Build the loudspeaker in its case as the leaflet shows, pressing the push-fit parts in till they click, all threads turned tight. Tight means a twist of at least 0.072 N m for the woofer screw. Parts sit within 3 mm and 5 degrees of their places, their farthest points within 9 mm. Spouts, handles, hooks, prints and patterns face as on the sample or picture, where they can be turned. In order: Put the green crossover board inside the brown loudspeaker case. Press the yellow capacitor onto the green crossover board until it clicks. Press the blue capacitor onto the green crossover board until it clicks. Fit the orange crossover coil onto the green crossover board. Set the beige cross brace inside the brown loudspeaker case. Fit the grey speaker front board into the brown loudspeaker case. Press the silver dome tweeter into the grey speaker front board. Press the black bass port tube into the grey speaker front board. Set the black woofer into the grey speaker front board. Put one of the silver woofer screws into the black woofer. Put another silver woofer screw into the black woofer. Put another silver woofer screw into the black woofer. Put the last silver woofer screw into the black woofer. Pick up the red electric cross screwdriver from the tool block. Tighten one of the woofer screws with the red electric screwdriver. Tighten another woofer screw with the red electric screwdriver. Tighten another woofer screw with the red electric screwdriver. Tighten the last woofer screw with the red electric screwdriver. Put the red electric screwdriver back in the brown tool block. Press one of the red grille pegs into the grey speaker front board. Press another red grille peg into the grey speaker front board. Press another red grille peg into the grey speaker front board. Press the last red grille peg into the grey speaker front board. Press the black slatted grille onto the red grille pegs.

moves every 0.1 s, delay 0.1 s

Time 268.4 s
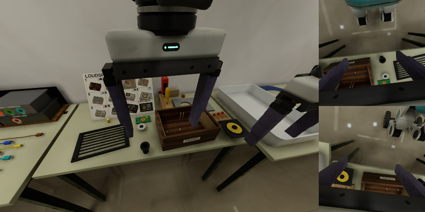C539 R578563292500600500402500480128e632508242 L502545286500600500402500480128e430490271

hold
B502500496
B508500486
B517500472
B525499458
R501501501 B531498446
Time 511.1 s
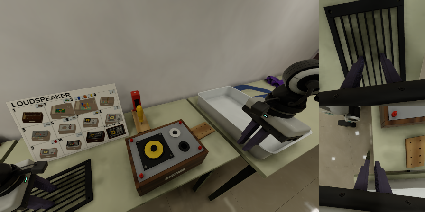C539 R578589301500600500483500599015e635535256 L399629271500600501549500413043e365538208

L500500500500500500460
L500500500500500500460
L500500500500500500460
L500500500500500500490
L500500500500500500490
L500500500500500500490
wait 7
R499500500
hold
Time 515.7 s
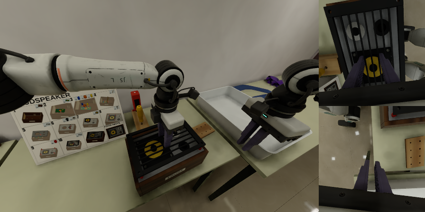C539 R577589301500600500483500599015e635535256 L505592309500600500541500409039e435516285

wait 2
L500499500
hold
L500502500
L500505501
L500506501
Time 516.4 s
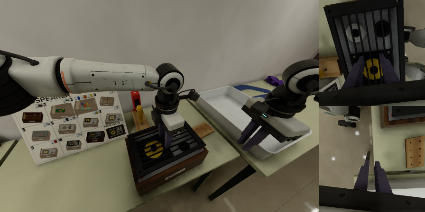C539 R577589301500600500483500599015e635535256 L506594309500600501541500409039e435517285

L500507500
L500509500e501500500
L500511500
L500511500
L499514500
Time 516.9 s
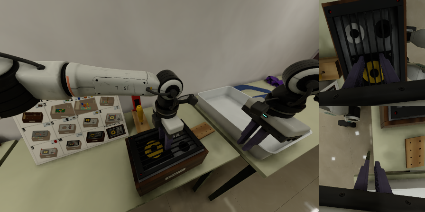C539 R577589301500600500483500599015e635535256 L506598310500600501541500409039e436518286

L499518500
L499521500
hold
L499521500
hold
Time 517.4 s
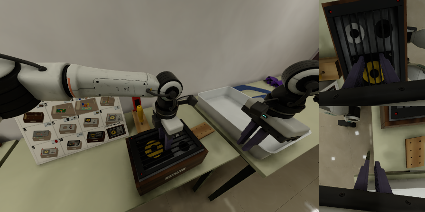C539 R577589302500600500483500599015e635536257 L506599311501600502541501409039e436519286

hold
L500509500
L500500500
L500498500
L500497500
hold
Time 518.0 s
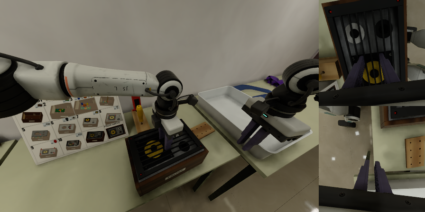C539 R577589301500600500483500599015e635535256 L506598310501600501541501409039e435518285

hold
L500498500
L500499500498500501510
L500499500498500501505
hold
hold
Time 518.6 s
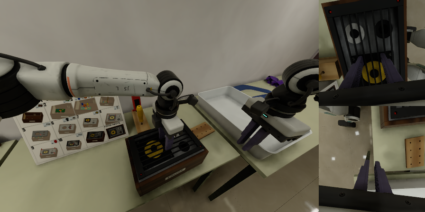C539 R577589301500600500483500599015e635535256 L506598310500600501541500409046e436518286

hold
hold
hold
L500497499500500500500
L499490499
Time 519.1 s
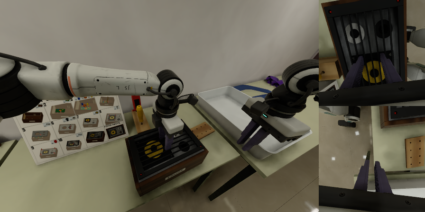C539 R577589301500600500483500599015e635535256 L506598310500600500541500409044e436518286

L498481499
L496474498500500500540
L490469496500500500540
L482467493500500500540
L473467489500500500540
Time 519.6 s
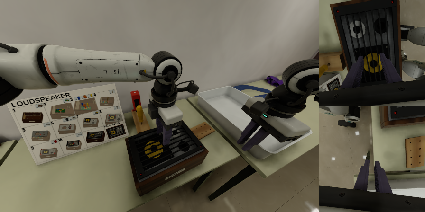C539 R577589301500600500483500599015e635535256 L503585308500600501541500409052e433513284

L468469486499500500527
L469473487
L473477489
L480483492
L488490494
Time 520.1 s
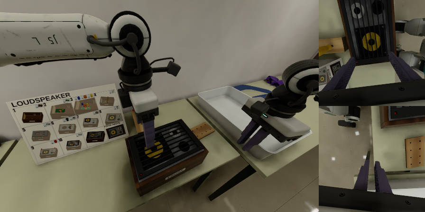C539 R577589301500600500483500599015e635535256 L487570302501600500541500409090e417505277

L494496497500500501500
hold
hold
hold
hold
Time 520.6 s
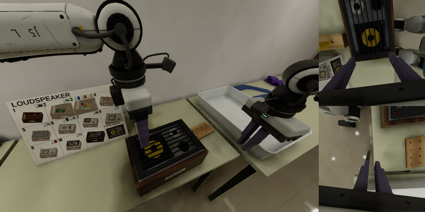C539 R577589301500600500483500599015e635535256 L485568301500600500541500409090e414504275

hold
hold
hold
hold
hold
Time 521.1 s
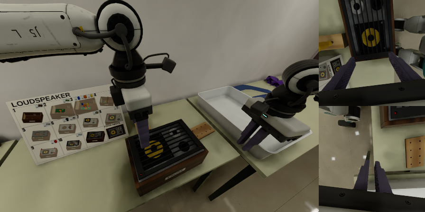C539 R577589301500600500483500599015e635535256 L485568301500600500541500409090e414504275

done
